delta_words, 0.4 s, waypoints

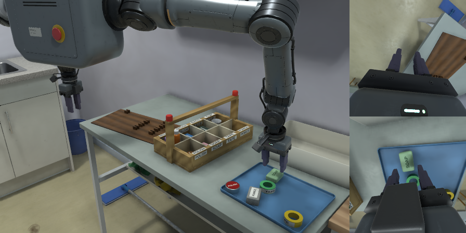R 331 594 921, 14 98 16, 75 0 -66, 52. L -474 520 1314, 0 100 0, 51 1 86, 34. Base. Camera 666, -1 40 92, 100 3 0

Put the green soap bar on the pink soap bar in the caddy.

R right 11 down 43 away 13 L right 0 B500500500
